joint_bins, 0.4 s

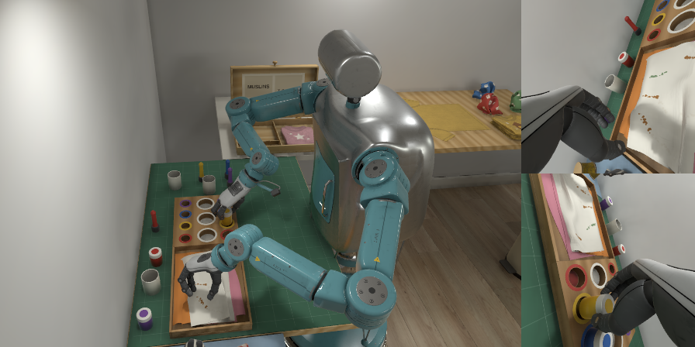R joints 84 17 -98 119 30 -94 69, 444 -23 840, 15 -30 -94, 88 47 -1, 30, tips 15 23 124, 21 68 126, 4 69 125. L joints 61 65 -56 113 55 -61 14, 536 304 875, 10 18 -98, -87 50 1, 34, tips 15 -22 124, 21 -71 125, 4 -72 126. Torso joints 244. Base. Camera 517 932 1696, -15 -80 -59, -99 15 4

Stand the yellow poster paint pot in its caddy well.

125 128 125 125 124 131 128 40 128 128 128 128 128 128 128 128 128 128 128 128 128 128 128 128 91 128 128 128 128 128 128 128 128 128 128 128 128 128
